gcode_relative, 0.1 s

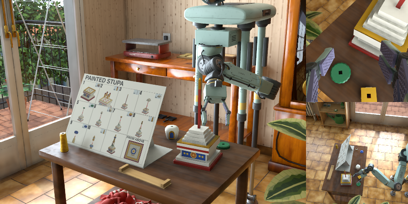R 760 307 114, 60 37 -71, 59 -81 8, 76. Base. Camera 1982 911 606, -77 -57 -29, -59 81 -2

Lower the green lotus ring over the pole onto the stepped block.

G91 G1 X-10.4 Y2.1 Z-11.4 A-0.9 B0.1 C3.9 S75.8
